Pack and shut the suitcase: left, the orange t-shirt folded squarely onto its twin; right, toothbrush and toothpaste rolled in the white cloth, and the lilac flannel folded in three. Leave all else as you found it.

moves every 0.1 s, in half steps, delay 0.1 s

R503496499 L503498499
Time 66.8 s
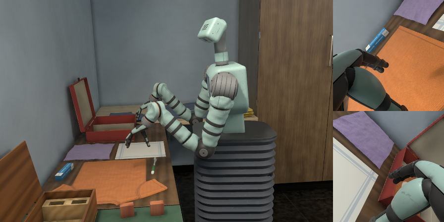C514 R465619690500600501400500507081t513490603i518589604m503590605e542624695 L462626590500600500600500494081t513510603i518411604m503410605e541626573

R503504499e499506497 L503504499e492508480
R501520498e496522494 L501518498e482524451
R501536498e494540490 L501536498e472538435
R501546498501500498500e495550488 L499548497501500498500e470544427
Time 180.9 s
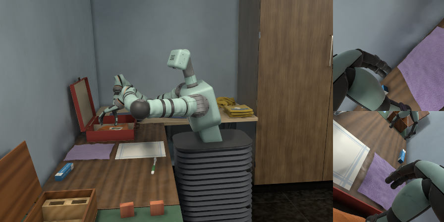C514 R418610719499600495481495402061t513502604i518576605m503576605e469615769 L417612642487599500599513505060t513497604i517424606m503424605e470578572

L481506457t500490500i500505500m500503500
L475506447501504503500t500498500i500501500
L470510440501504503500t500499500i500503500m500503500
L464516433500504504500
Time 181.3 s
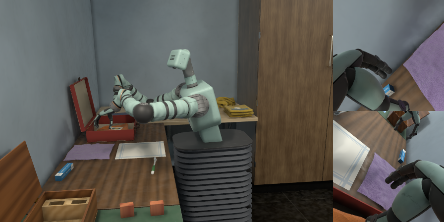C514 R418610719499600495481495402061t513502604i518576605m503576605e469615769 L412614633485599500599515503053t513492605i517426606m504426605e473580567

L458520427500504504500m500501500
L455524426500504504500
L452530427500506504500
L449534427500506504500
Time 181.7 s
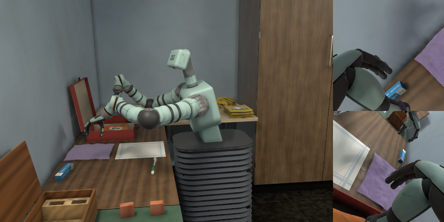C514 R418610719499600495481495402061t513502604i518576605m503576605e469615769 L401620617483599501599517499054t513494605i517427606m504428605e480585560

L447536431500506504500
L446538435499506506500
L447540440
L449540445499502502500
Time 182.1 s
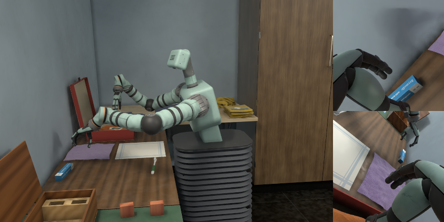C514 R418610719499600495481495402061t513502604i518576605m503576605e469615769 L387630600480598501598520495054t513494605i517427606m504428605e482592558

L451542455499504502500
L454544461
L459540470
L466536478
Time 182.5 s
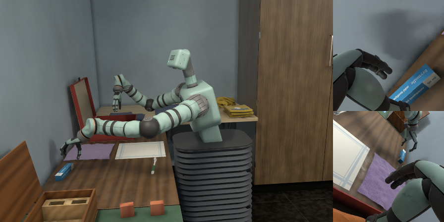C514 R418610719499600495481495402061t513502604i518576605m503576605e469615769 L378639591480598502598520493054t513494605i517427606m504428605e479596561

L474530485
L481522488499502502500
L489510495
hold
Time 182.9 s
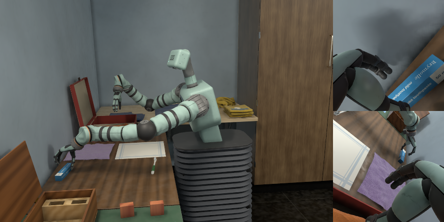C514 R418610719499600495481495402061t513502604i518576605m503576605e469615769 L372646588479598502597521492054t513494605i517427606m504428605e475600567

hold
hold
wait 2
L503494504
hold
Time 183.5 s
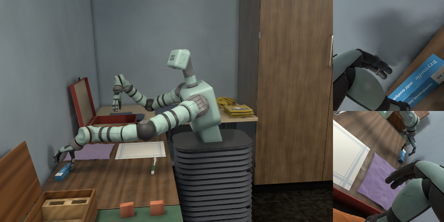C514 R418610719499600495481495402061t513502604i518576605m503576605e469615769 L371646588479598501597521492054t513494605i517427606m504428605e475600567

L504496502
hold
hold
L502506501
L499518502
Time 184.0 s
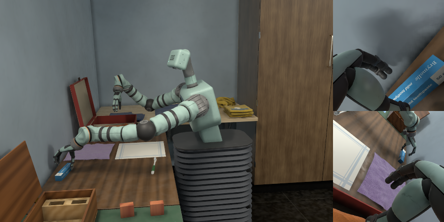C514 R418610719499600495481495402061t513502604i518576605m503576605e469615769 L371646588479598501597521492054t513494605i517427606m504428605e475600567

L498526504
L496530503
L496528503501500498500
L499520502
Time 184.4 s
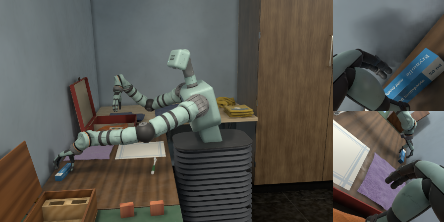C514 R418610719499600495481495402061t513502604i518576605m503576605e469615769 L370653588479598502598521492054t513494605i517427606m504428605e474603570

L502510501
L504500500
hold
hold
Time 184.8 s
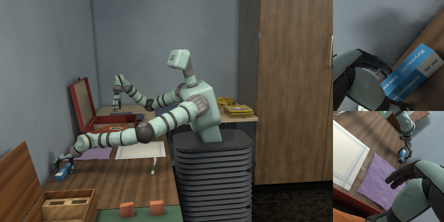C514 R418609719499600495481495402061t513502604i518576605m503576605e469615769 L370655589480598502598520492054t513494605i517427606m504428605e473605572

Lt500498500i500501500m500503500
Lt500495500i500503500m500505500
Lm500505500
Lt500495500i500504500m500505500
Lt500496500i500504500m500505500
Lt500496500i500504500m500505500
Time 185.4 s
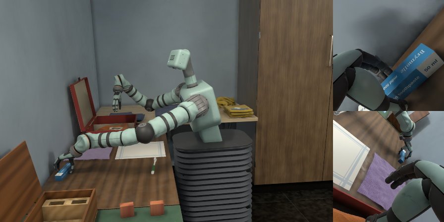C514 R418610719499600495481495402061t513502604i518576605m503576605e469615769 L370655589480598502598520492045t513489605i517430606m504433605e473605572

Lt500496500i500505500m500505500
Lt500496500i500505500m500505500
Lt500496500i500506500m500505500
Lt500496500i500506500m500505500
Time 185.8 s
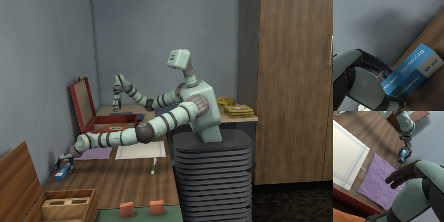C514 R418610719499600495481495402061t513502604i518576605m503576605e469615769 L370655589480598502598520492035t513485605i517436606m504439605e473605572

Lt500496500i500506500m500505500
Lt499500500i501507500m500500499
Lt500501500i501507500m500499500
Lt500496499i500503499m500502499
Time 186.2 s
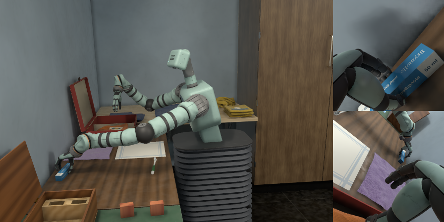C514 R418610719499600495481495402061t513502604i518576605m503576605e469615769 L370655589480598502598520492028t513483605i517442606m504442606e473605572

Lt501490498i499504498m500504499
hold
Li500504499
hold
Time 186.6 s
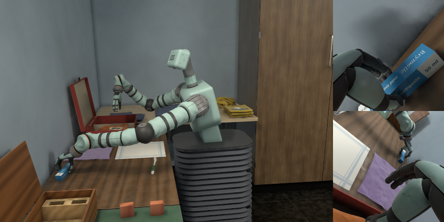C514 R418610719499600495481495402061t513502604i518576605m503576605e469615769 L370655589480598502598520492027t513482604i517443605m504443605e473605572

Lt500492499
hold
hold
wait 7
L505482503
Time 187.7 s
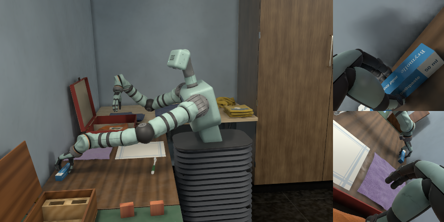C514 R418610719499600495481495402061t513502604i518576605m503576605e469615769 L370655589480598502598520492026t513482605i518443605m504443605e473605572

L507468504501498503500
L511460505e502478487
L515458510
L520462514500498500500
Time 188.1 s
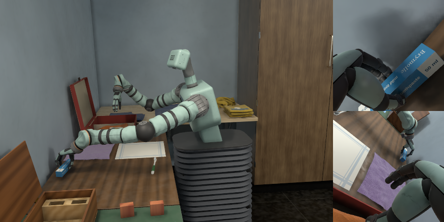C514 R418610719499600495481495402061t513502604i518576605m503576605e469615769 L371648590479598502597521493026t513482605i518443605m504443605e475601568

L525470522
L535474533500498500500
L544474542500496500500
L553474551500496500500
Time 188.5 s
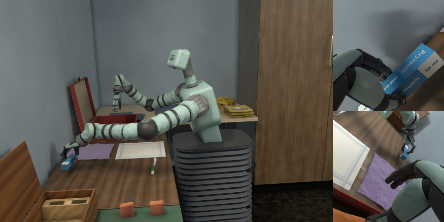C514 R418610719499600495481495402061t513502604i518576605m503576605e469615769 L377643595478598501598522495026t513482605i518443605m504443605e477599564

L561476562501496498500
L567478572501496498500
L570482578500496500500
L572486579500496500500
